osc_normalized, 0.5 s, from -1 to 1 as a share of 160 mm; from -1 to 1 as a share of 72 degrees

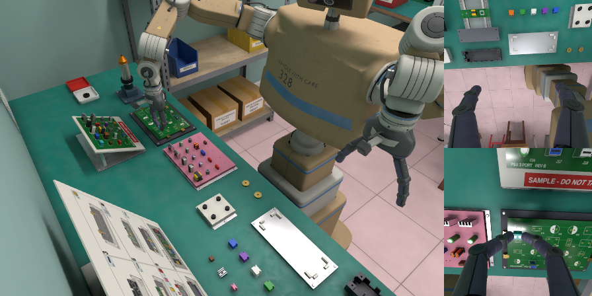R 437 -338 58, -1 1 -100, 1 -100 -1, 11, tips 0 -15 146, 0 13 146. L 275 351 291, 0 0 -100, 0 -100 0, 126, tips 0 75 146, 0 -74 147. Base. Camera 785 528 787, -43 -59 -68, -81 59 0

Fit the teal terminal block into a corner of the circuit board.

[0.003, -0.007, -0.071, 0.000, 0.000, 0.000, 1.00, 0.000, 0.000, 0.000, 0.000, 0.000, 0.000, 0.000, 0.000, 0.000, 0.000, 0.000, 0.000, -1.00, 0.000, 0.000, 0.000, 0.000, 0.000, 0.000, 0.000, 0.000, 0.000]
